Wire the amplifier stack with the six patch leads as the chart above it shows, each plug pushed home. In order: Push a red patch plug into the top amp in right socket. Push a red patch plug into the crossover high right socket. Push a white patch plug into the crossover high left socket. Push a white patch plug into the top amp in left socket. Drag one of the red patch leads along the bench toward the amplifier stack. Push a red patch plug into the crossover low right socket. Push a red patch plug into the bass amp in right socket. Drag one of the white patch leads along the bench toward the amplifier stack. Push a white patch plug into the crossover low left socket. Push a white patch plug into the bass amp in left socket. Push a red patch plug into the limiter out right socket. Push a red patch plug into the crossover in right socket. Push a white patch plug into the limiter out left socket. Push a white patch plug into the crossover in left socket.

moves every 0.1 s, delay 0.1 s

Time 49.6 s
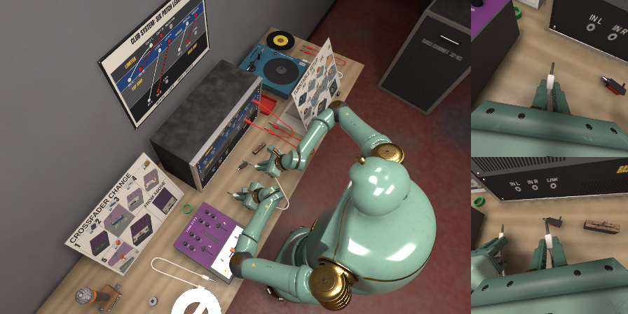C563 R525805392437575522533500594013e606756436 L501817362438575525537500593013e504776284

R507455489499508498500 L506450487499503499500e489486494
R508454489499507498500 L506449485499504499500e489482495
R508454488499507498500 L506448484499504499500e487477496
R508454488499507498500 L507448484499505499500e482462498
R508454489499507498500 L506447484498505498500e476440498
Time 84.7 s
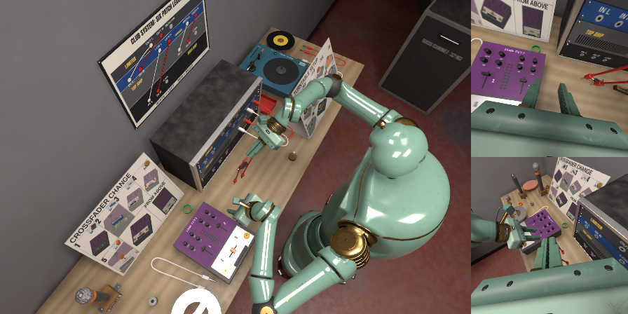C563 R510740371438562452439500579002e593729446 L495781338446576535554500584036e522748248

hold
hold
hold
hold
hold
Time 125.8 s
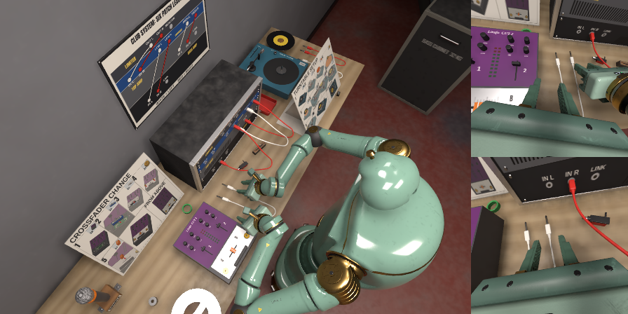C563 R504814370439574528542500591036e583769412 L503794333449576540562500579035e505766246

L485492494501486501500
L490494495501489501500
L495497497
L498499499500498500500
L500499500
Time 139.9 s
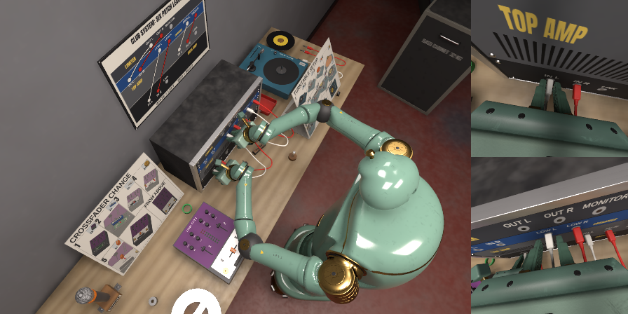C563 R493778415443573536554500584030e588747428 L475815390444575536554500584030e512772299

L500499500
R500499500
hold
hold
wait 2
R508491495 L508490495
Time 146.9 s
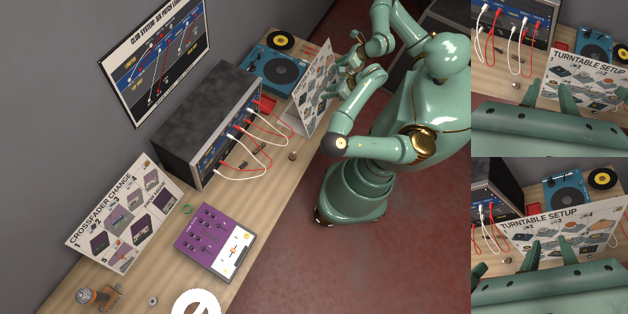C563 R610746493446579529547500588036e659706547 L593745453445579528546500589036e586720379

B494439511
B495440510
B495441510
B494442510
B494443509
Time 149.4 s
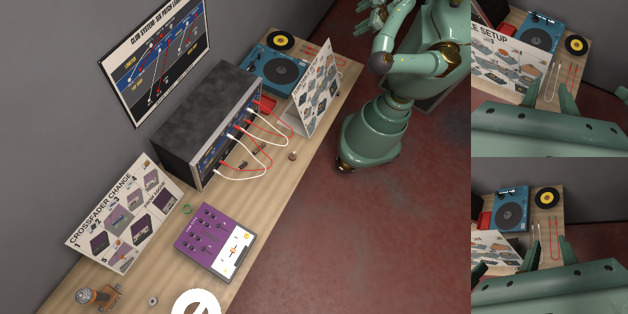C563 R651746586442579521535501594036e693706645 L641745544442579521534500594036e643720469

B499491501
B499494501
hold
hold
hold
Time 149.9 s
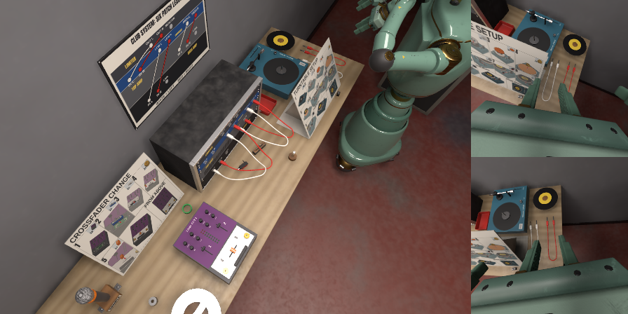C563 R652746587442579521535500594036e693706648 L641745545442579521534500594036e644720471

hold
hold
R496511502500501500500 L496501508500500501500
R491523505 L489502516501501502500
R486535508501502501500 L482503526501502502500
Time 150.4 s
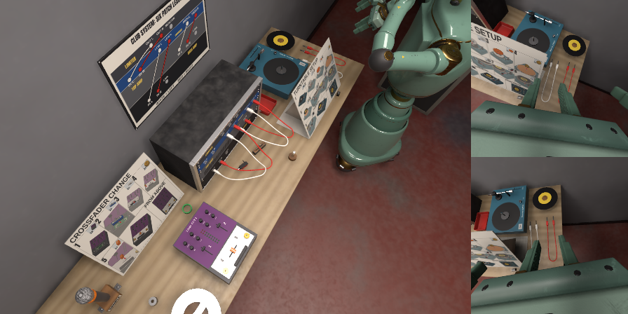C563 R650750588443579522536500593036e692709648 L639746548441578521534500594036e643722474

R483542510501503502500e490537504 L479503532501502503500e494522526
R483545509501503502500e491543504 L479504534501502503500e496523531
R483545509501502502500e494543504 L480503532502502503500e498524528
R483545509501502502500e497542503 L483502526502501503500e499521523
R483545510501503502500e499542501 L488502518501501503500
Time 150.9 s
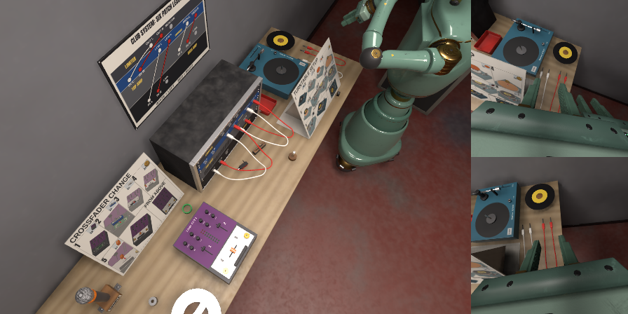C563 R640776594442577526541500591036e688730650 L627748566439575524537500593036e642733488

R483545510500503502500 L494500509
R483546509500502502500 L499500503
R483545509501502502500
R483546509501503502500
R482545509
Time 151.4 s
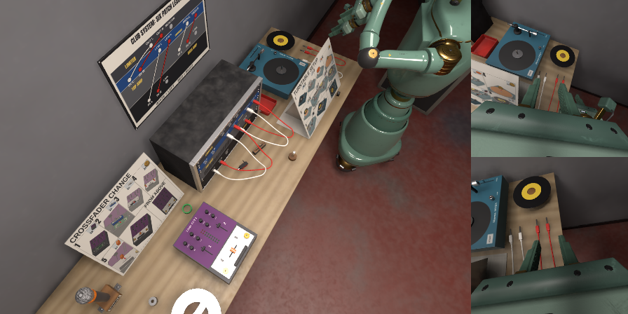C563 R631799598441575530546500589036e689750649 L626748567438574525538500593036e642735490

R482542510501501501500
R483533509500501501500
R486523508
R492511504500500501500
hold
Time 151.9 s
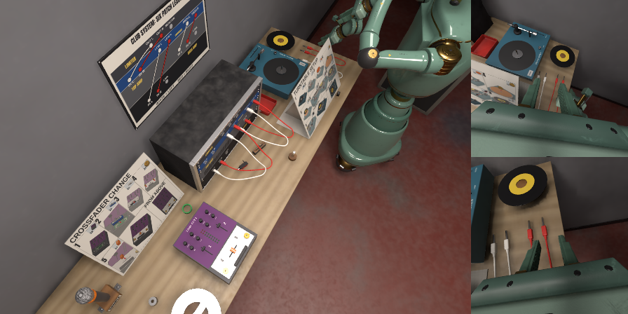C563 R624814602441574532547500588036e691758647 L626748567438574525538500593036e642735490

hold
hold
R494506500
R487513500e495502492
R481518501
R478518504500499500500
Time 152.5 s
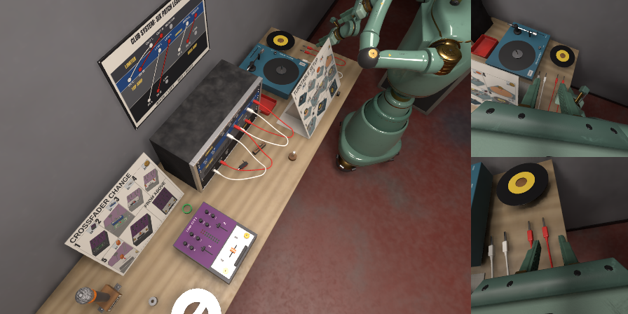C563 R619819602441574532547500588036e689759644 L626748567438574525538500593036e642735490

R481516505
R485511506
R492505504
R498501501
hold
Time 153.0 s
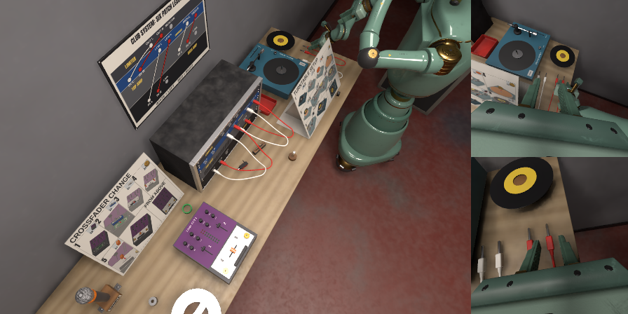C563 R612824604441575531547500589036e688761641 L626748567438574525538500593036e642735490

hold
R500500500
R500502500
R500504500
R500505500
R500504500
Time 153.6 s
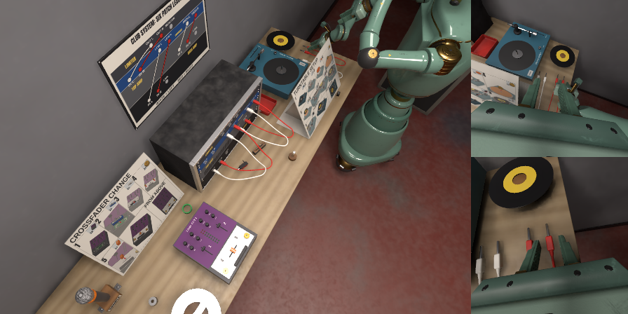C563 R612826604441575531546500589036e688762640 L626748567438574525538500593036e642735490

R500504500
R500504500
R500499500
hold
hold
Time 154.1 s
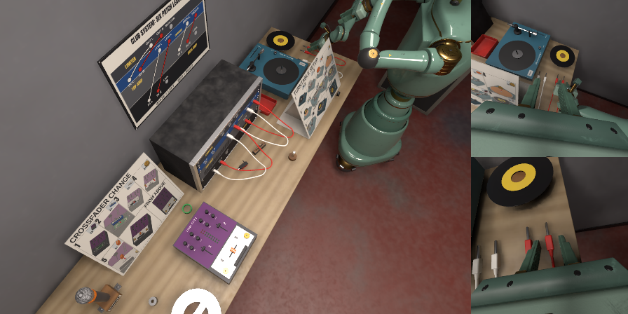C563 R612827604441575531546500589036e688763640 L626749567438574525538500593036e642735490

R501499500
hold
hold
R500500500500500500464
hold
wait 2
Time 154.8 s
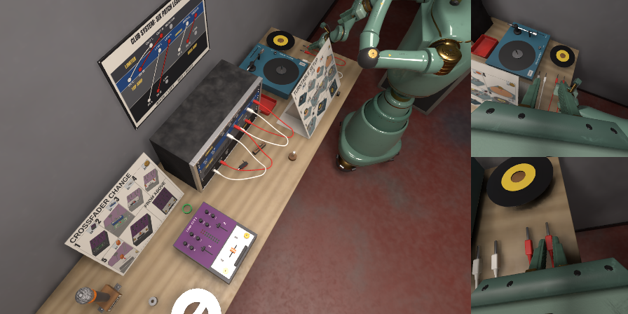C563 R612827604441575531546500589013e688763640 L626748567438574525538500593036e642735490

hold
hold
R507490501 L502512504
R515481504 L503526508500501500500
R525478509500499500500 L504539512500502500500e504536507
R534480514500498500500 L504546514e506543508
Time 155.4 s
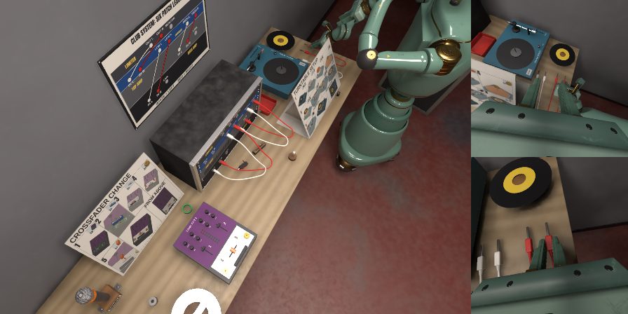C563 R616822605441574531546500589013e691760646 L627756569438574525538500592036e642744492

R540486518500497500500 L505549514500502500500e509543507
R543492520500497500500 L505549515
R544494520501497500500 L505550515500502501500
R542495520501497499500e531492529 L505550514501502501500
R535495516500497499500e527491523 L504550514501502500500
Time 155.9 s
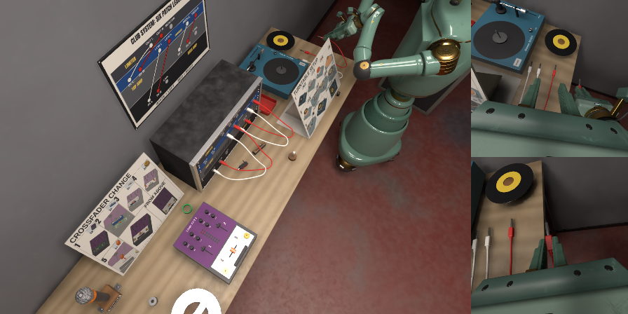C563 R639815616438574527540500592013e706757663 L629785578439574527541501591036e648764496

R525496512 L504550515500502500500
R514498507 L503550515500503500500
L500548514
L494537511
L491526509500501501500
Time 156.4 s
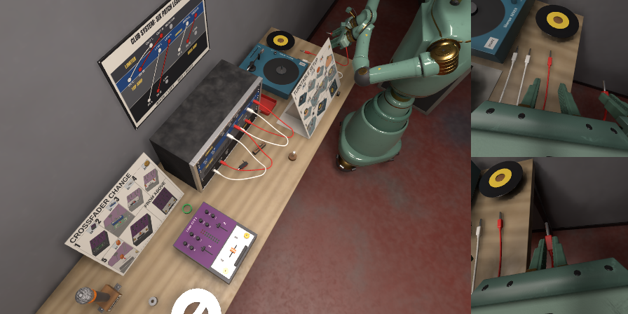C563 R646814620439575526539500592013e712755668 L629809585440575529544501590036e654774499

L493513505
hold
hold
hold
hold
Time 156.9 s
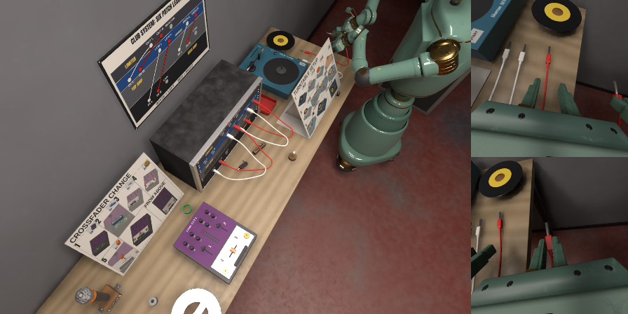C563 R646814620439575526539500592013e712755668 L627814587440574529544501590036e654775500

hold
R501500500
hold
R500500500
R500500500
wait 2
L488505504500498500500
L475511509500496500500e499494512
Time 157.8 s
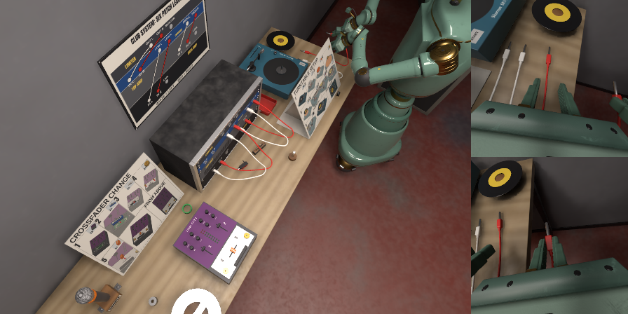C563 R646815620439575526539500592013e712755668 L625815587439574528543501590036e654775500

R500500500500499500500 L465516513500495500500e500492518
L461517515501496500500e502493522
L467516513501497500500e503495521
L475513510
L487507505
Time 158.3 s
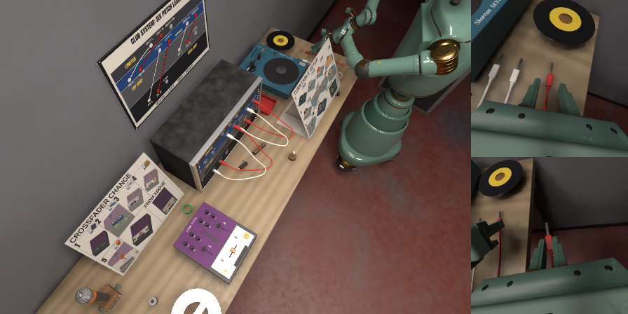C563 R646815620438575525538500592013e713755668 L607824594438574524537501593036e655771511

hold
hold
L501500500500500500500
hold
hold
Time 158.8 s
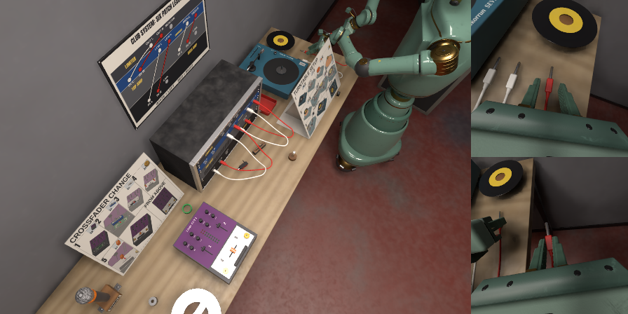C563 R646815620438575525538500592013e713755668 L607824594438574524537500593036e656771512

hold
L500501500
L499503500
L499504500
L500504500
L501505500
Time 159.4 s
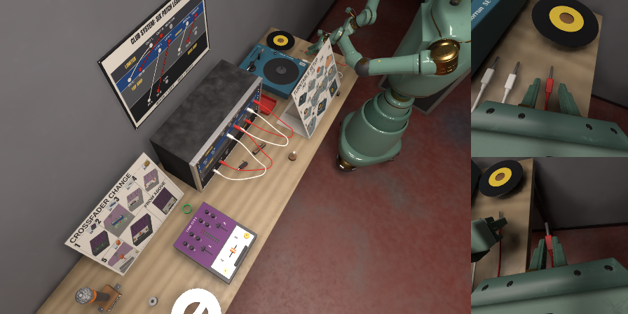C563 R646815620438575525538500592013e713755668 L606826594438574524537500593036e656772512

L501505500
L501504500
L500500500
hold
hold
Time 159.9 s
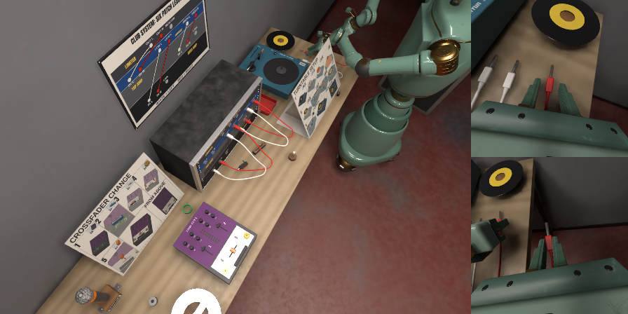C563 R646815620438575525538500592013e713755668 L606827594438574525537500593036e656772512

hold
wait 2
L501500500500500500464
hold
L500500499
hold
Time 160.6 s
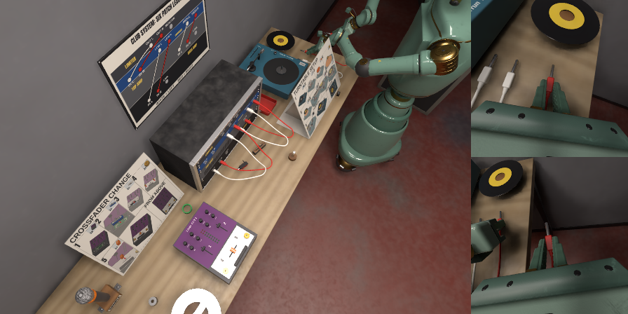C563 R646815620438575525538500592013e713755668 L606827594438574525537500593013e657772512

hold
hold
R502488495 L511493495
R504476490500499499500 L522486490
R505465484500498499500 L530481487
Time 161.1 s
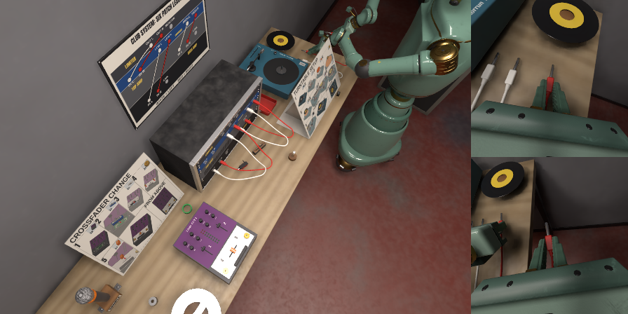C563 R647808617439575524537500593013e712754668 L612823592438574525537500593013e656774509

R506458481499498499500e487480497 L532478485e497504482
R506454480499497499500e484475496 L529470481500499499500e495500482
R506454480500497498500 L524463478500498499500e494498482
R507454479500498498500 L521457475499497499500e494496484
R507454479500498499500 L518455473499497499500e494494486
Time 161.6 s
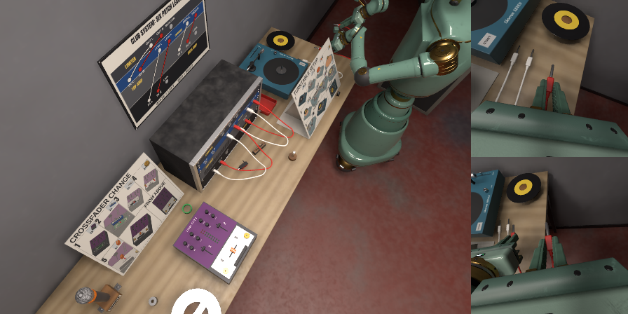C563 R650784607439576521533500595013e704741666 L626805581438575523535500594013e653774498

R507453479500498499500 L517453472499497499500e494491488
R507454479499497498500 L516453472499497499500e493489490
R506454480499497498500 L516454473499497498500e490484493
R506453480 L516453473e483465491
R507454480500498499500 L516454473499498499500e476438486
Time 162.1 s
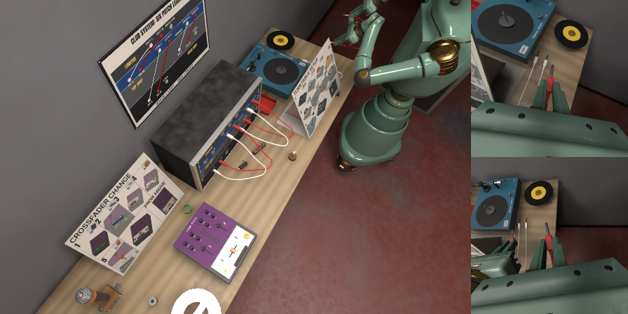C563 R653760597440578518529500596013e698720659 L635780566439576521532500595013e648765492

R507456480499497498500 L516454473499497498500e477417482
R506463484 L516454472499497498500e486414480
R504473489 L516453472499497498500e496419477
R502486494500499500500 L517453471499497498500
L517455473498497498500
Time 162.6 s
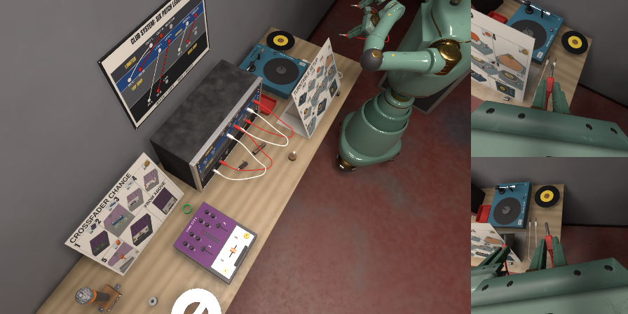C563 R655746590441579516526500597013e698706654 L642758553439577518528500596013e642724481

L514462478499498498500
L510471484499498498500
L506484490
L503494496
hold
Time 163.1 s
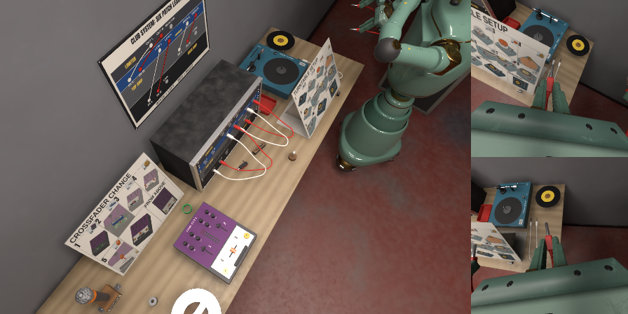C563 R655746590441579515525500597013e698706654 L647746546440579515526500597013e646710474

hold
hold
hold
B500502500
B501505499
